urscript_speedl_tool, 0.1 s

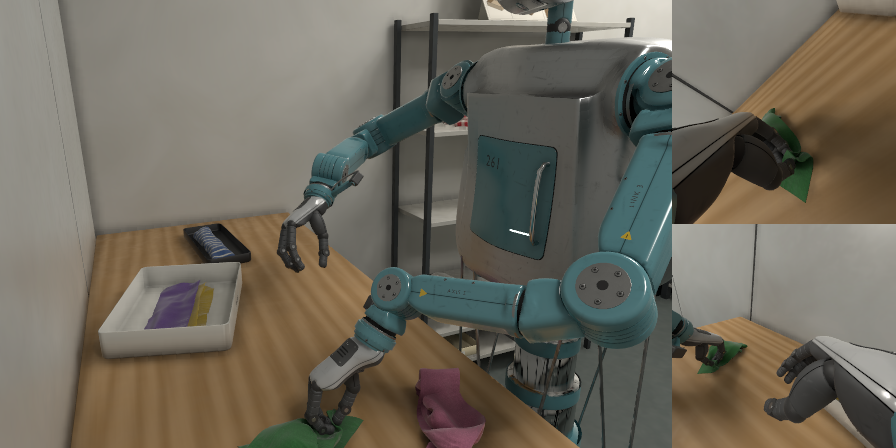R -56 359 947, 20 86 -46, -84 -9 -53, 36, tips 15 21 124, 21 72 125, 4 72 125. L -10 518 680, 0 100 0, 90 0 44, 1, tips 17 -44 120, 21 -59 123, 4 -62 123. Base. Camera 532, -1 29 96, 100 2 0

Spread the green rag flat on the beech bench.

speedl(in_tool([0.000, 0.000, 0.000, 0.00, 0.00, 0.00]), a=5) # right
rq_move(159) # right
set_thumb([0.000, 0.000, 0.000]) # right
set_index([0.000, 0.000, 0.000]) # right
set_middle([0.000, 0.000, 0.000]) # right
speedl(in_tool([0.002, 0.006, 0.000, 0.00, 0.00, 0.00]), a=5) # left
rq_move(255) # left
set_thumb([-0.005, 0.016, 0.009]) # left
set_index([0.000, -0.010, 0.002]) # left
set_middle([-0.001, 0.001, 0.011]) # left
set_base([0.000, 0.000, 0.00])
